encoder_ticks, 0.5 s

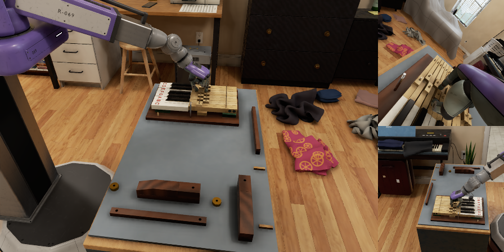R joints -28 65 95 -33 -33 50, 629 264 72, 5 0 -100, 100 2 5, 8, tips 17 27 121, 15 69 123, 7 32 69, -8 28 65, -17 31 57. Torso joints 688. Base. Camera 699 -758 663, -9 79 -61, 99 12 0
1726,2786,95,1675,1675,2617,8,17,27,121,15,69,123,7,32,69,-8,28,65,-17,31,57,688,0,0,2048

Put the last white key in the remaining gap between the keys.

1726,2815,83,1698,1650,2589,10,16,26,121,16,69,123,7,32,74,-8,28,68,-17,31,62,688,0,0,2048
